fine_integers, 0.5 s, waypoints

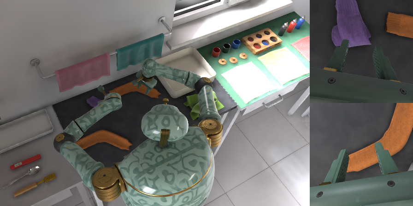R 572 -174 102, 12 9 -99, 91 40 14, 47. L 582 48 98, 57 -1 -82, -2 -100 0, 44. Base. Camera -289 329 1451, 46 -32 -83, -49 -87 6
57214,-17388,10231,16879,25834,2173,4736,58166,4774,9831,29933,-229,9284,4356,0,0,0

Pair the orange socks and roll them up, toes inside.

57147,-23939,8686,15673,26980,700,4744,62244,-3921,8503,29849,-276,9442,4342,-2,14,3
